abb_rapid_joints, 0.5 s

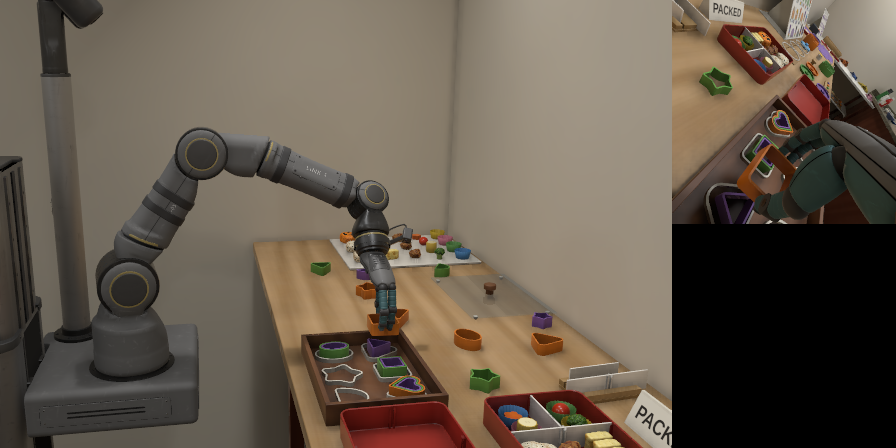R joints -9 25 -11 90 -34 71 105, 503 -100 90, -1 0 -100, -5 -100 0, 46, tips 12 10 105, 18 69 106, 4 70 105. Torso joints 478. Base. Camera 198 -1232 547, 18 95 -24, 98 -19 1
MoveAbsJ [-9.2,24.7,-10.8,89.6,-34.4,71.4,104.6], vmax, fine, tool0;
g_MoveTo 46.5;
Set_thumb [12.4,10.3,104.7];
Set_index [18.1,69.2,105.6];
Set_middle [3.6,69.5,105.4];
Set_torso [478.0];
Set_base [0.0,0.0,0.0];

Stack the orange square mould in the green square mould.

MoveAbsJ [-3.3,26.8,-13.2,91.6,-35.4,61.5,99.2], vmax, fine, tool0;
g_MoveTo 31.6;
Set_thumb [12.6,16.5,104.4];
Set_index [18.0,65.2,105.5];
Set_middle [3.4,67.1,105.4];
